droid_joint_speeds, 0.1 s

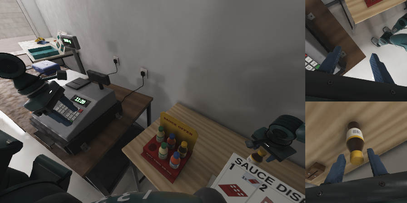R joints 89 45 -114 91 70 -68 -78, 525 -299 131, 20 -22 -96, 75 67 0, 46. L joints 96 115 -87 125 107 -84 -47, 276 429 306, 20 -28 -94, -84 -54 -2, 61. Torso joints 490. Base. Camera 108 33 628, 71 30 -64, 39 -92 0

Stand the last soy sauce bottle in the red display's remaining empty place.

[0.00, 0.00, 0.00, -0.01, 0.00, 0.00, -0.01, 0.58, 0.00, -0.01, 0.00, 0.00, 0.00, 0.00, 0.01, 0.44, 0.000, 0.000, 0.000, 0.00]
